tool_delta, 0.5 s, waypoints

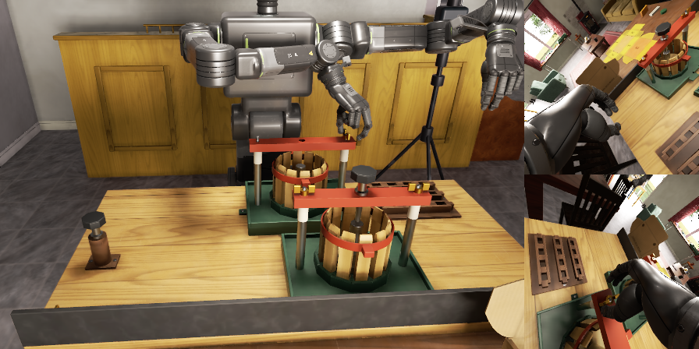R 253 424 1068, 0 100 0, 76 0 -66, 45, tips 12 15 124, 24 75 125, 7 76 126, -10 40 66, -22 39 60. L 548 304 963, 0 100 0, 19 0 98, 19, tips 15 -29 125, 24 -64 126, 7 -64 126, -10 -40 66, -21 -39 60. Base. Camera 674, 0 46 89, 100 0 0

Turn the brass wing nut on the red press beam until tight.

R508530500500500500487t506502500i500500500m500500500r500500500l500500499 L500501500500500500500t500500500i500500500m500500500r500500500l500500500 B500500500
